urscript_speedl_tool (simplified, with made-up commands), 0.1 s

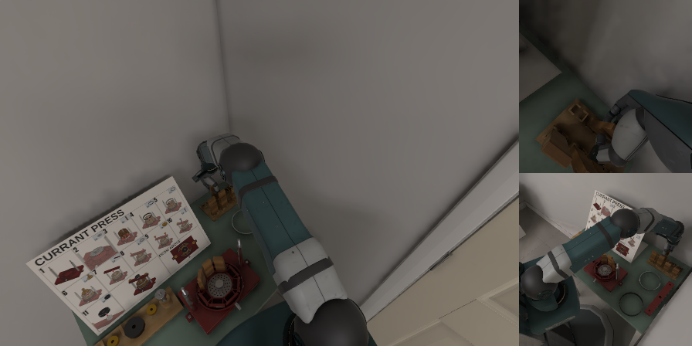R -188 813 664, 34 90 -26, -62 42 66, 12, tips 17 25 107, 19 58 108, 6 44 75. Base. Camera 875, 0 72 69, 100 0 0

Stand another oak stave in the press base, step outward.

speedl(in_tool([0.000, 0.000, 0.000, 0.00, 0.00, 0.00]), a=5)
rq_move(229)
set_thumb([0.000, 0.000, 0.000])
set_index([-0.001, -0.016, 0.000])
set_middle([0.000, 0.000, 0.000])
set_base([0.000, 0.000, 0.00])
